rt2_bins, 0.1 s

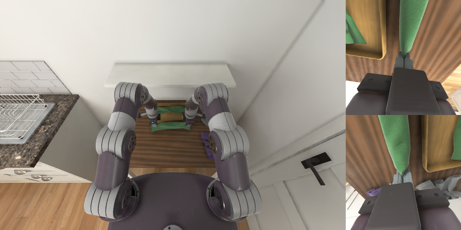R 516 -109 91, 6 0 -100, 100 1 6, 7. L 517 127 92, 4 0 -100, -100 1 -4, 6. Base. Head 0 52. Camera 20 0 844, 61 0 -79, 0 -100 0

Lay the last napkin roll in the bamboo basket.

0 134 128 127 128 125 128 243 134 128 127 128 125 128 246 128 128 128 128 128
